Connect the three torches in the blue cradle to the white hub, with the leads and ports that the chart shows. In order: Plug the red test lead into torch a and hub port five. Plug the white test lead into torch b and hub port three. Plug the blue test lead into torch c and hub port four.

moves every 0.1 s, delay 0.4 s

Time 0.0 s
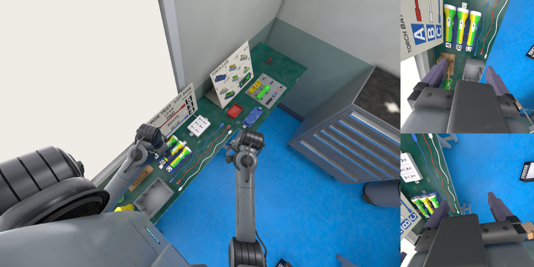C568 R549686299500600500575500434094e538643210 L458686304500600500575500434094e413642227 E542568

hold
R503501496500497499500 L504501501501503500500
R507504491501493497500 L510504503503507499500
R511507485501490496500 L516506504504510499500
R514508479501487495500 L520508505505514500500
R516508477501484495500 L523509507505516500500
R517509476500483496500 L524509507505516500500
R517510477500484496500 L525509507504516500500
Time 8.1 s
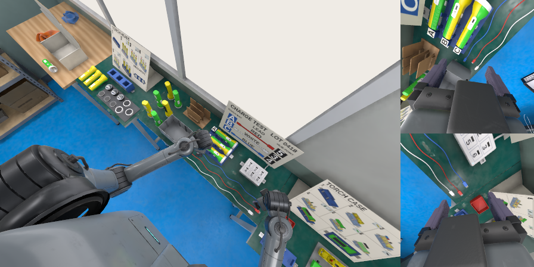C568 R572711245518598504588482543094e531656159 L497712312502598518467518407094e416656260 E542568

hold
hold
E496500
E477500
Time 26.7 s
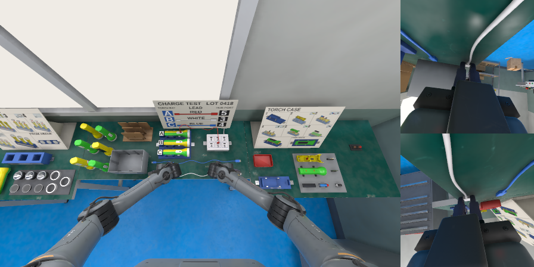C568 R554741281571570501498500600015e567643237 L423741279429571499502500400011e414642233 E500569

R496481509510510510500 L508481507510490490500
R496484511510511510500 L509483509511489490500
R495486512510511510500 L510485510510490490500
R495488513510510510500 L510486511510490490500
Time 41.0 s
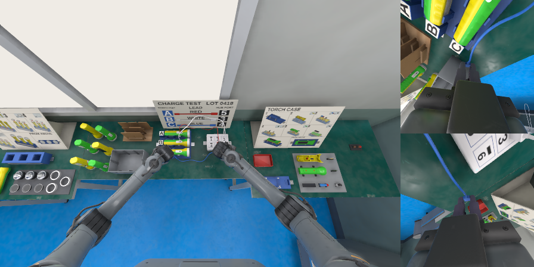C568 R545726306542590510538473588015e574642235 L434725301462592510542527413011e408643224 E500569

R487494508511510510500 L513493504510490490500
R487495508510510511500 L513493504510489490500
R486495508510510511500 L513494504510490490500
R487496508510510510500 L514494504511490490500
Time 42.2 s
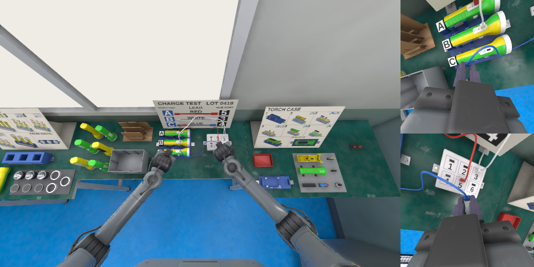C568 R527719317508590544588473540015e573646223 L452716306494588547589526462011e410645206 E500569

R488501508511511511500 L514499504510490490500
R487502509511511511500 L513501504511490490500
R487504509510510510500 L512503504511490490500
R488507508510509509500 L512506504510490491500
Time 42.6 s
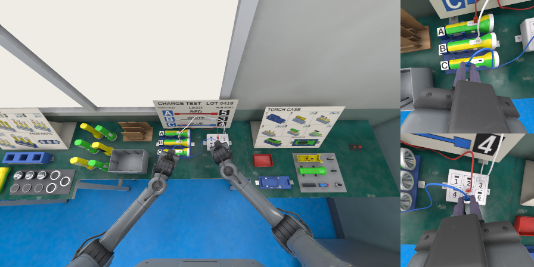C568 R521719320503584554595482524015e569647220 L458715308498581559596518478011e415646202 E500569

R491512506508508508500 L510511503508492493500
R494516504505505506500 L507515501505495495500
R496514502503503503500 L503514501503498497500
R499511501 L500511501501499499500
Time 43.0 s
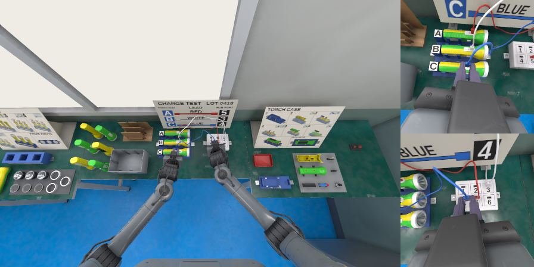C568 R516721324500574567600495506015e562648219 L463716310500571571600505496011e422647199 E500569

R500508500 L500508500
R501504500 L501504500
R500502500 L500502500
hold
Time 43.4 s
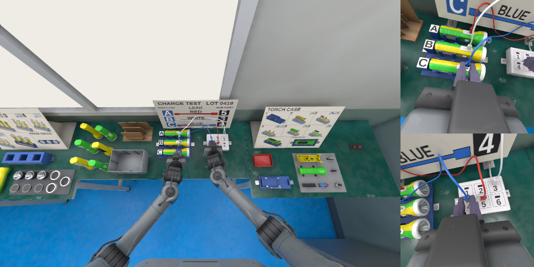C568 R514727325499570571600500500015e557648220 L465722311499567574600500501011e426648200 E500569

hold
hold
R500502501 L501502501
R500504501 L501505501
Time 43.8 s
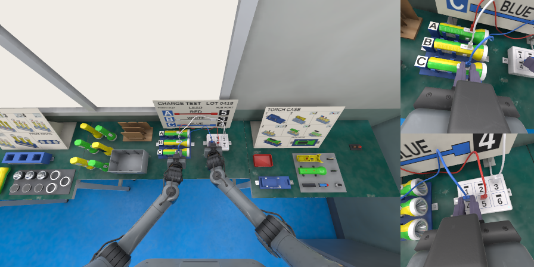C568 R514729325499571571600500501015e557648220 L465724311499567574600500501011e427648200 E500569

R500504501500499500500 L501505501
R500504500 L500504500
R500505499499500500500 L500505498
R499506497 L500506497499500500500
R499505498 L500505497
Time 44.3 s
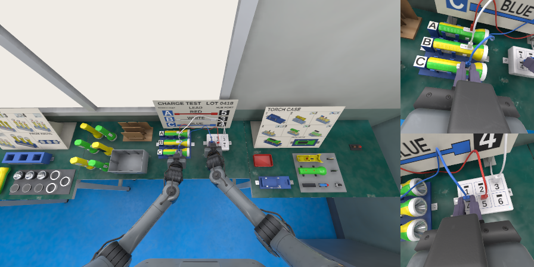C568 R514730326499571571600500501015e556647221 L465725311499567574600500501011e427648201 E500569

hold
hold
R500507496498500500500 L500507495
R500511494 L500511494498501500500
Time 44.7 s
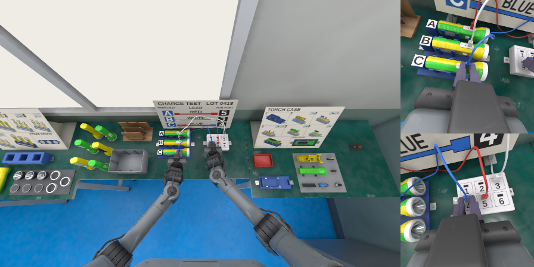C568 R514731326499571571600500501015e555647222 L465726311499567575600500501011e428648201 E500569

R501513493 L500513493497501500500
R501515492497499499500 L500514492496500500500
hold
R501510493 L500510493
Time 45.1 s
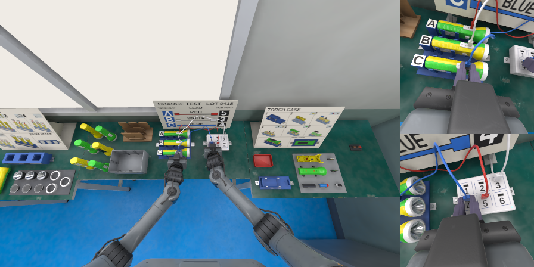C568 R514732325499570571600500501015e555647222 L465727311500566575600500501011e428648201 E500569

R501506496497500500500 L500506496497501500500
R501501499498500500500 L500501499498501500500
R501500500 L500500500499500500500
hold
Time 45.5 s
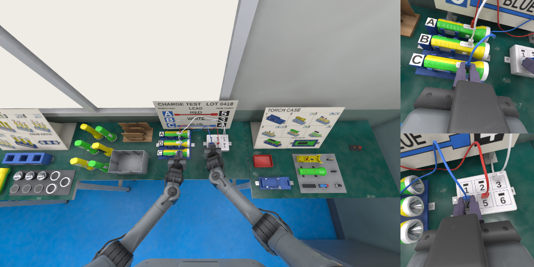C568 R514733325499570571600500501015e554647222 L465728311499566575600500501011e428648201 E500569

R500500500500500500500
hold
R500500500500500500514 L500500500500500500514
hold
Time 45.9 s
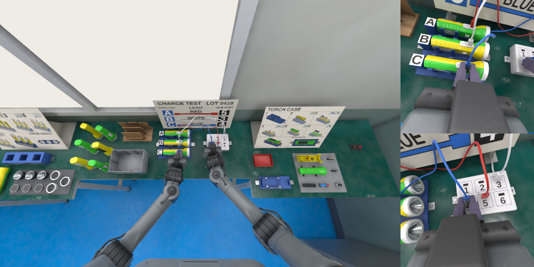C568 R514733326499571570600500501015e555647222 L465727311500567574600499501011e428648202 E500569

hold
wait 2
R500500500
R500499499 L500499499
R500495494 L500495494
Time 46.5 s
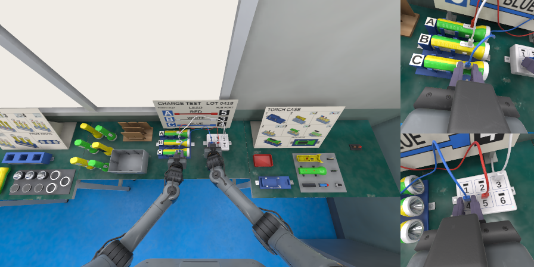C568 R514733326499571570600500501029e555647222 L465728311500567574600499501025e428648202 E500569

R500489488 L500490487
R500480478 L500481477
R501472472 L500474470
R500469468 L500471467
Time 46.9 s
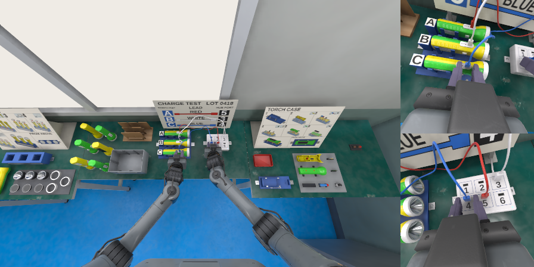C568 R514732325499571571600500501029e555647221 L465726310500567575600499501025e427648200 E500569

R500470470 L500472469e486491472
R500476477 L500477476e489493480
R501484485 L500485483
R501492493 L500492492
